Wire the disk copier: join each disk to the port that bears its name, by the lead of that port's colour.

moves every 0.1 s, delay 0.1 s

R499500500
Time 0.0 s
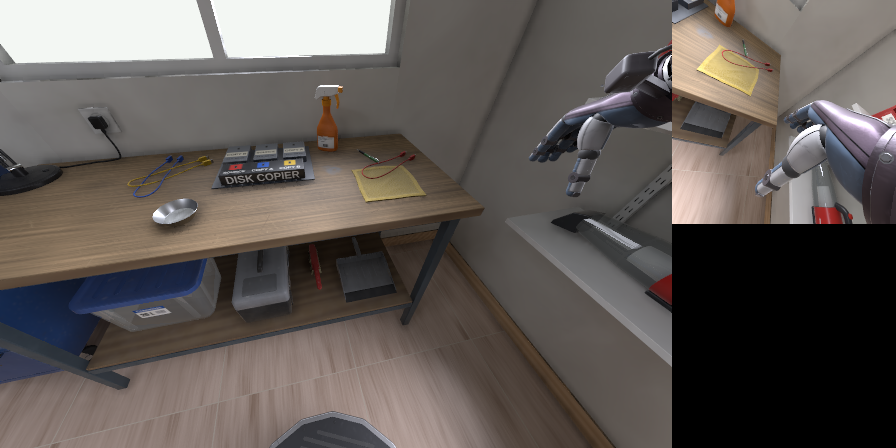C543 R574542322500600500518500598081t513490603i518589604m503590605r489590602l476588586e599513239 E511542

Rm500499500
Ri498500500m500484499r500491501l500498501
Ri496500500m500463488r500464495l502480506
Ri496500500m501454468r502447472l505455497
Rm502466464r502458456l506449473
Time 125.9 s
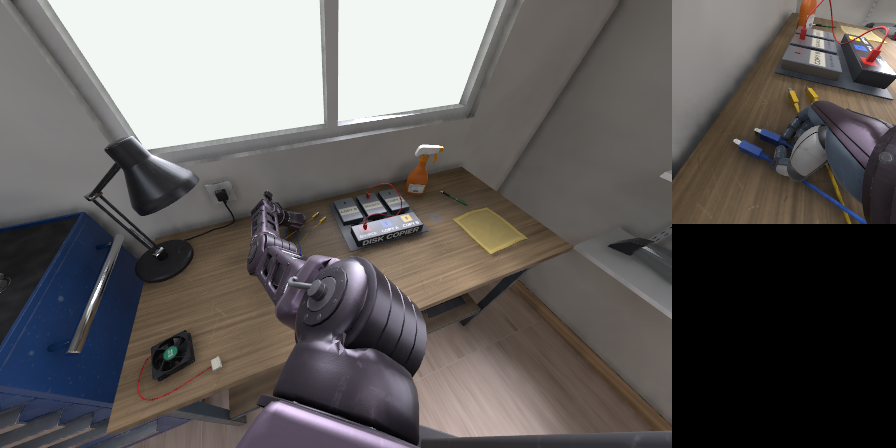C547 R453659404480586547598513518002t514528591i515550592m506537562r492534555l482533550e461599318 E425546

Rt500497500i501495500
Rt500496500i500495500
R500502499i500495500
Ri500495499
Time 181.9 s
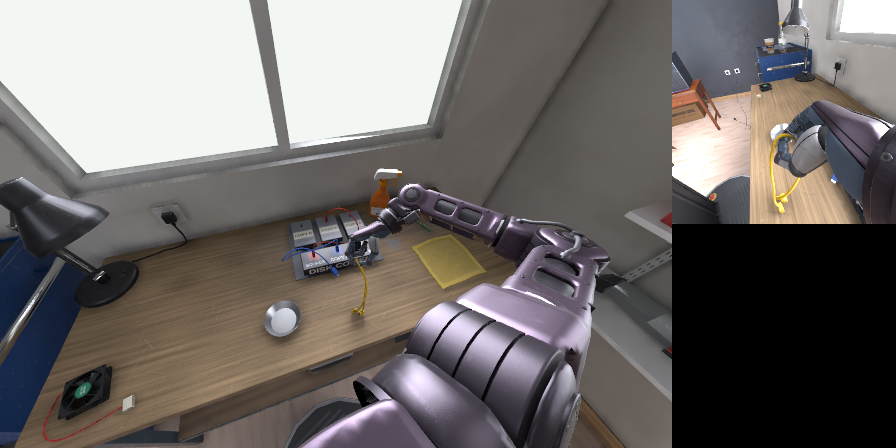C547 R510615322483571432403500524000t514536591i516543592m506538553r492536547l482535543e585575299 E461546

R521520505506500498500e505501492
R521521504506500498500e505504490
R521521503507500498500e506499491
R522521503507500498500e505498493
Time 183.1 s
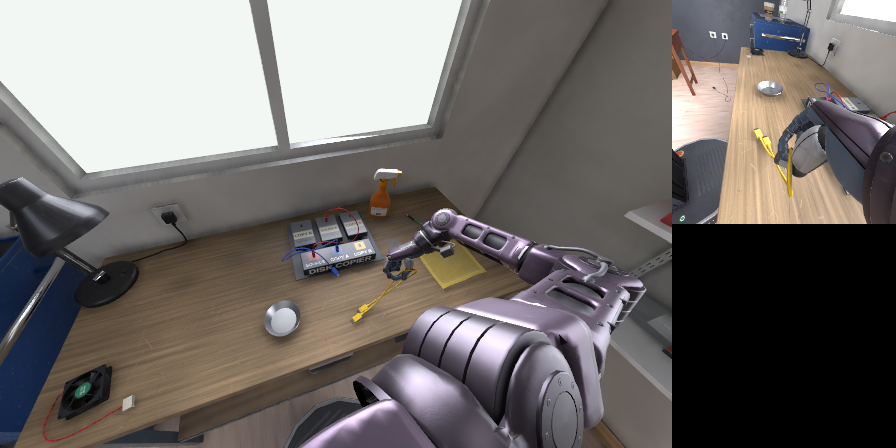C547 R537640328488588453403500524000t514536591i516542592m506538553r492536547l482535543e589580288 E461546

R521522504507500498500
R521522504507500498500e500505494
R522521503507500497500
R522521503507500497500
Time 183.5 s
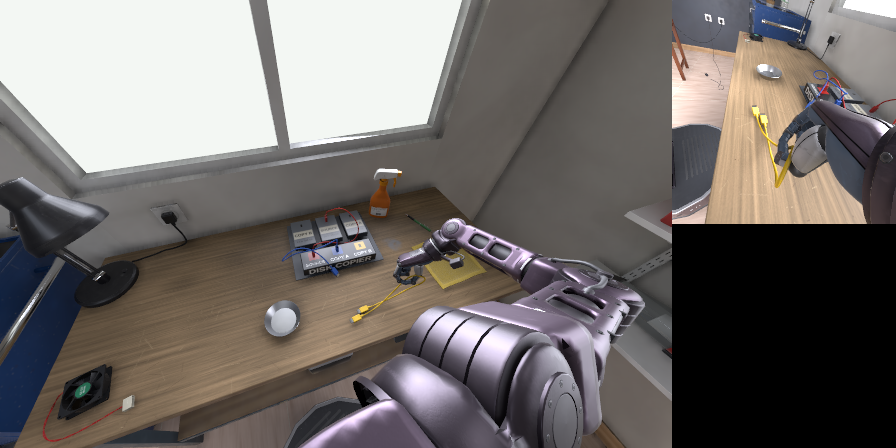C547 R546649330490592462403500524000t514536591i516542592m506538553r492536547l482535543e589583286 E461546

R522521503508500498500
R521522504508499498500
R521522504507500498500
R521522503507500498500
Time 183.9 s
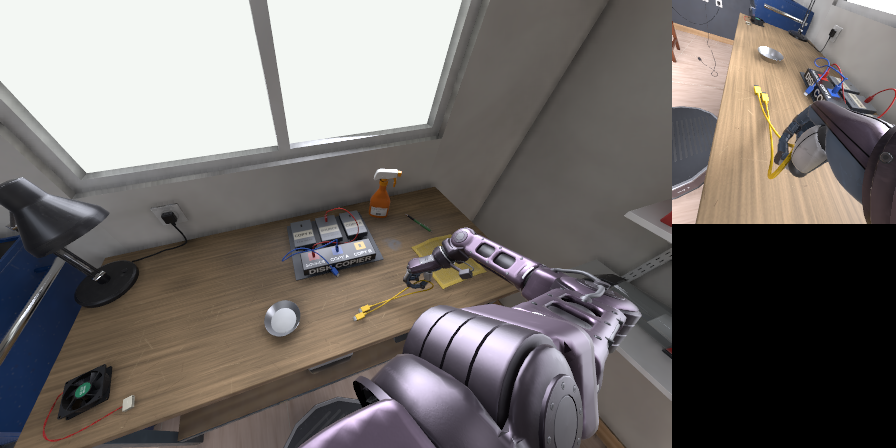C547 R555658332493595471403500524000t514536591i516542592m506538553r492536547l482535543e588588283 E461546

R521520503507500498500
R519519503506500498500
R517517503505500498500
R513514502505500498500
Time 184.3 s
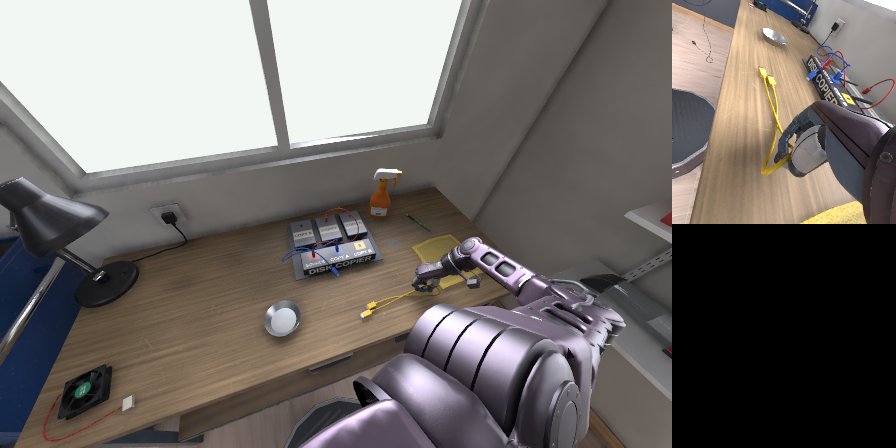C547 R563667334494598479403500524000t514536591i516542592m506538553r492536547l482535543e585592283 E461546

R508508501
hold
hold
hold
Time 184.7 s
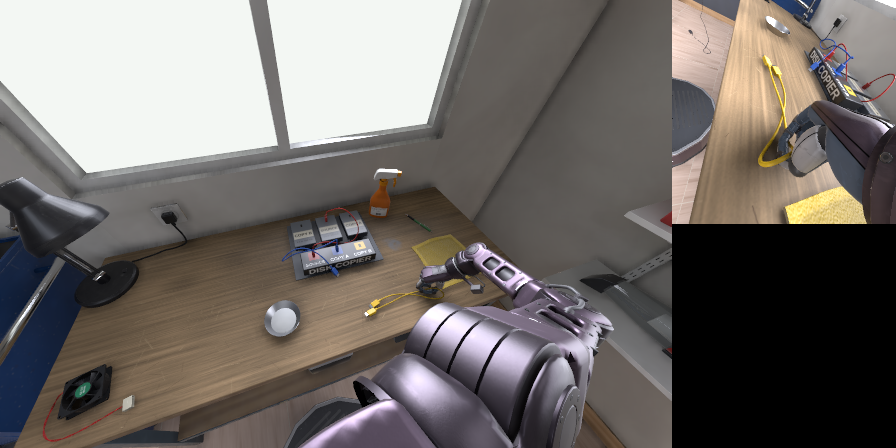C547 R567669334496598483403500524000t514536591i516542592m506538553r492536547l482535543e585593283 E461546

hold
hold
R499499500
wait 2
R498499500t503514490i503487489m500500501
Rt501498499i500502498m500499504r500500502l501498502
Rt499479504i497522503m500499507r500498504l500499504
Rt499473503i497529503m500501506r500498507l500499504
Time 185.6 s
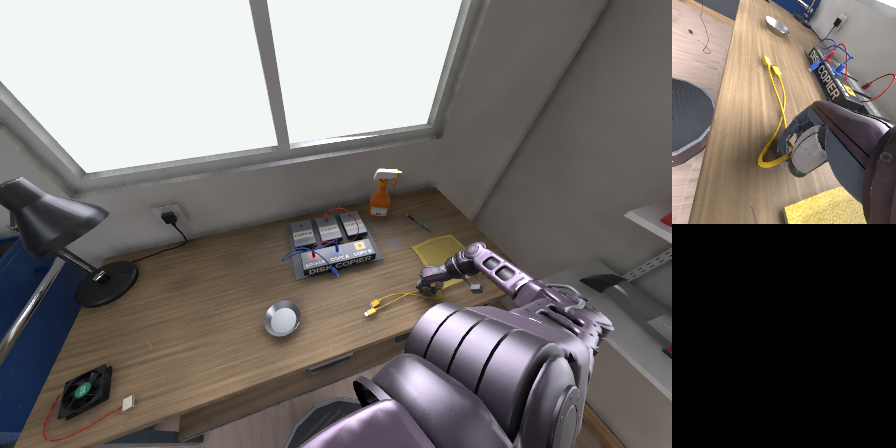C547 R566669335496598483403500524000t514534591i516544591m506537555r492536548l482534544e585593283 E461546

Rt499477502i497529501m500500505l500499503
Rt499487499i498520498m500500504r500499504l500500501
Rt499494501i499507499l501500503
Rt500498500r500500501l500500501
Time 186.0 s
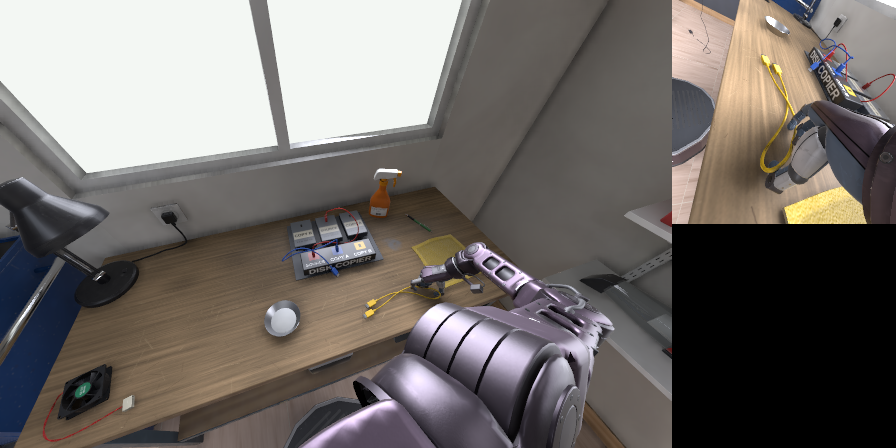C547 R566669335496598483403500524037t513508594i512577593m506537562r492534555l482533548e585593283 E461546

Rt500500499i500498500l500500501
R498500500i500496501l500500501
Ri500496501m499499500
hold
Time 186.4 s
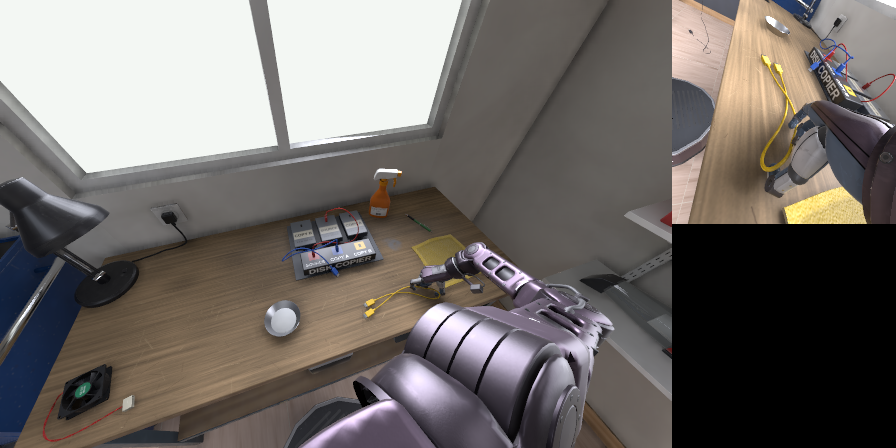C547 R566669335496598483403500524036t513507593i512575594m506537563r492534555l482533549e585593283 E461546

R498499500i500498500
hold
R498494500
R498487500m501501500
